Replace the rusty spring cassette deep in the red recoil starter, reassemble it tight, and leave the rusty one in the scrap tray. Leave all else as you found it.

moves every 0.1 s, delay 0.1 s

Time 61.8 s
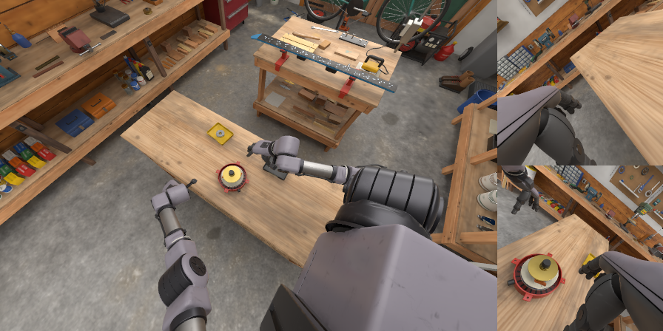C565 R512681342500600500417500556096t515488623i526605624m505606625r484606622l460602603e606629293 L410709312500600500583500444096t515512623i526395624m505394625r484394622l460398603e458622230

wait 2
Rr501490501l500498501
Rr504458494l505476507
Rr505437467l511447495
Rr504449447l512439467
Rr501477457l507461453
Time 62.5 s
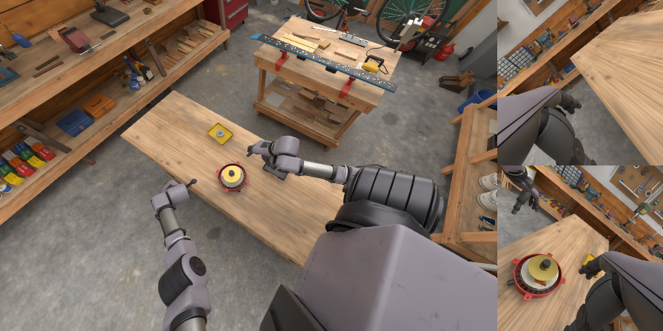C565 R512681342500600500417500556096t515488623i526605624m505606625r488563614l466575610e606629293 L410709312500600500583500444096t515512623i526395624m505394625r484394622l460398603e458622230

Rr500496479l502489465
Rr500499493l499502485
Rr500500495l500501494
R495499502t500503501i500497501m500496500 L493500494499498500500
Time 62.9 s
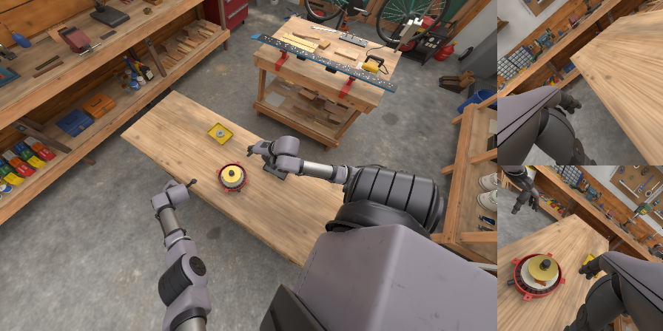C565 R512681342500600500417500556096t515488623i526605624m505606625r489539570l473537563e606629293 L410709312500600500583500444096t515512623i526395624m505394625r484394622l460398603e458622230

R488497505t500507501i499493501m500493500 L483500484498495501500
R476494510t500510501i499490501m500490500 L473500473497493502500
R466492514t500511501i499490500m500489500 L470500468496492502500
R459490517t500510500i499490500m500489500 L468498464496491503500
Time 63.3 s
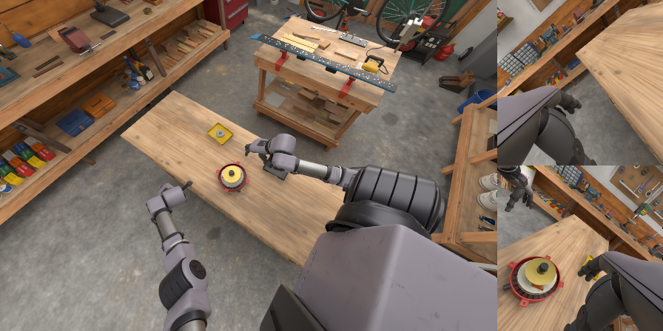C565 R507679344500600500417500556089t515495624i525598626m505599625r489540567l473537560e600634293 L404709305499600498586500449096t515512623i526395624m505394625r484394622l460398603e458625226

R456488519t500511500i499490500m500489500 L468495461496490503500
R456489519t500511500i499490500m500489500 L470495457495489503500
R454488520t500511500i499490500m500489500 L470492454495488503500
R455489519t500511500i499490500m500489500 L472489451495488503500
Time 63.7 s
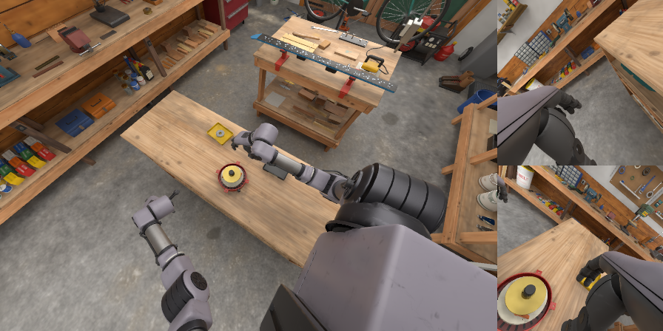C565 R490675352500600499417500556062t515508625i524585626m505585625r489540567l473537560e574645294 L390708289496600491592501462096t515512623i526395624m505394625r484394622l460398603e458632218

R458489519t500510500i499490500m500495500 L476488449495488503500
R465491515t500503500i500495500m500495500 L481485450495489503500
R474493511t500502500i500497500m500496500 L485482451495489503500
R485497506t500502499i500497499m500498499r500500499 L490480451495489503500
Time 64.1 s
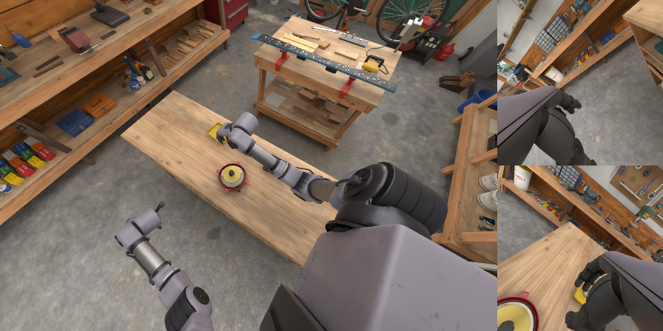C565 R472671360500600499417500556041t515519625i523574626m505576625r489540567l473537560e550646297 L379702268493598484598503478096t515512623i526395624m505394625r484394622l460398603e460638208

R495499502t501513497i499492498m500494498r500500497l500501498 L494479453496489502500
Rt500502500i500499500m500499500r500500499l500501500 L498477455497490502500
Rt500505500i500498500m500497500l500500499 L502476458497490502500
Rt499495501i500504501m500502501r500500502l500500501 L507475460497491502500
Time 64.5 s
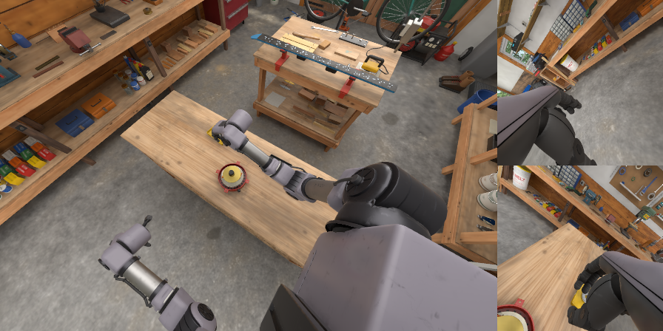C565 R468670362500600500417500556028t516526623i522568625m505570624r489540565l473538559e545646297 L376693247493597478600506494096t515512623i526395624m505394625r484394622l460398603e463644197

Rr500500501 L511475464498491502500
R500500500l500500501 L514476468499492501500
L517477472499493501500
L519477475500493501500
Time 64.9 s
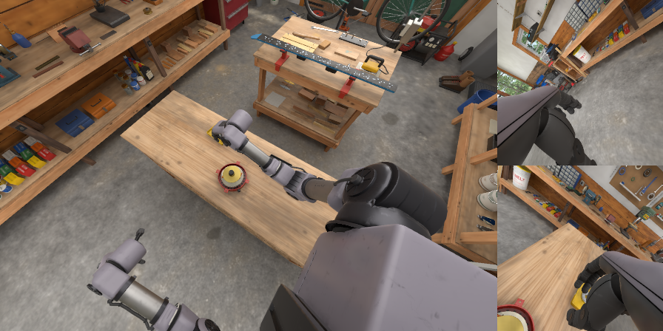C565 R468670362500600500417500556035t515522624i523572625m505572625r489540566l473538559e545646297 L381682231493597475599509506096t515512623i526395624m505394625r484394622l460398603e468648187

L520479478500494500500
L520480480501495500500
L521482483501495499500
L520484487501496499500
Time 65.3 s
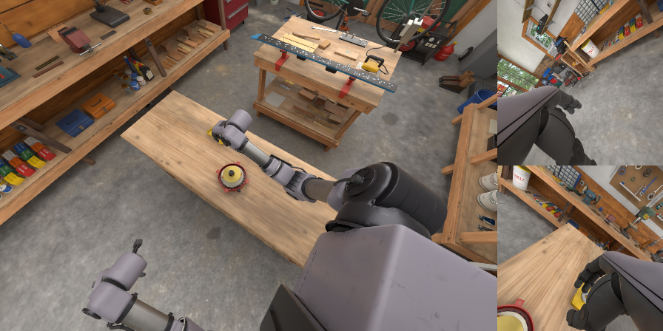C565 R468670362500600500417500556035t515522624i523572625m505572625r489540566l473538560e545646297 L389673221493597476598510515096t515512623i526395624m505394625r484394622l460398603e473650179

L518486490501496499500
L513491493
L506496497
hold
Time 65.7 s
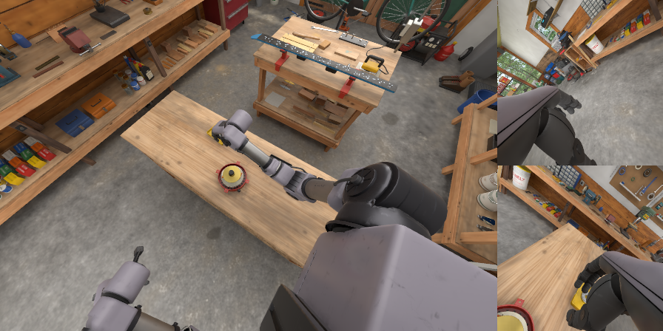C565 R468670362500600500417500556035t515522624i523572625m505572625r489540566l473538560e545646297 L396667216495597477597509520096t515512623i526395624m505394625r484394622l460398603e477651176

hold
hold
B498497504
B494492509
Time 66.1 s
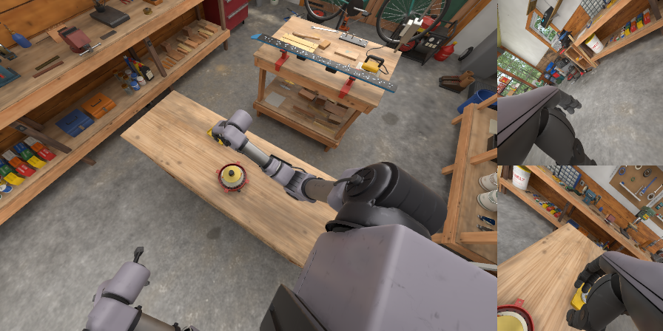C565 R468670362500600500417500556035t515522624i523572625m505572625r489540566l473538560e545646297 L397667216496597477597509520096t515512623i526395624m505394625r484394622l460398603e477651176

B490486516
B486481522
B482476529
B478471535
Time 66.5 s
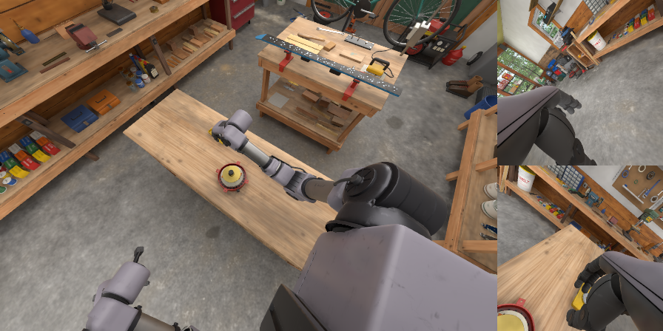C566 R464672360500600500415500553035t515522624i523572625m505572625r489540566l473538560e545648298 L399668211497597477597509525096t515512623i526395624m505394625r484394622l460398603e481653175

B475466541
B473463545
B470458550
B467453556
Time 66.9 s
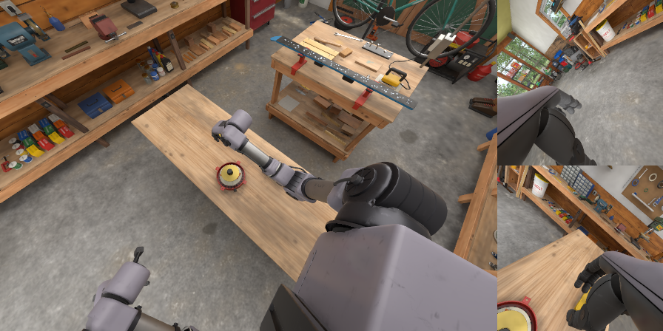C566 R472671360500600500416500554035t515521624i523572625m505572625r489540566l473538560e551647298 L405668213497597477597509523096t515512623i526395624m505394625r484394622l460398603e486652175

B466450559
B464447563
B462445566
B460442568
